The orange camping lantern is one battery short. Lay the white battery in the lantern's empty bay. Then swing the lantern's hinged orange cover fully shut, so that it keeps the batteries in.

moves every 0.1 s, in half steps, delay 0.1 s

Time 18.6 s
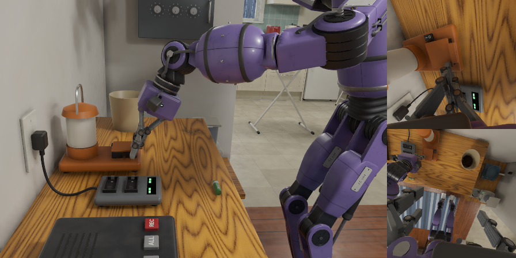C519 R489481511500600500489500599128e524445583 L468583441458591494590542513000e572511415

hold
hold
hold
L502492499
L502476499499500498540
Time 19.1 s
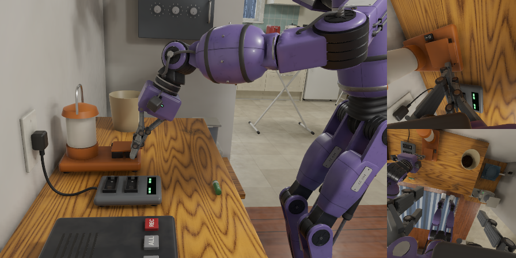C519 R489481511500600500489500599128e524445583 L468583441458591495590542513000e572511415

L504450500498500501540
L513434499500500500540
L525422499500500500540
L532416499500500500540
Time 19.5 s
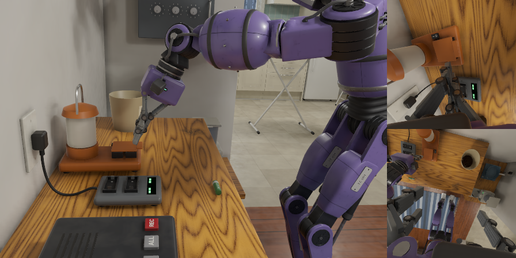C519 R489481511500600500489500599128e524445583 L472569441458590494589543513000e574505410

L539418500502500499540
L541424499501500497540
L538438498499500498540
L531452500502500499540
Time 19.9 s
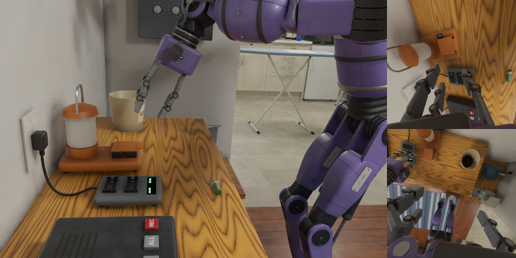C519 R489481511500600500489500599128e524445583 L480552440458590493589543513063e580496403

L521470499501500497540
L512482500501500497540
L504494500500500500527
hold
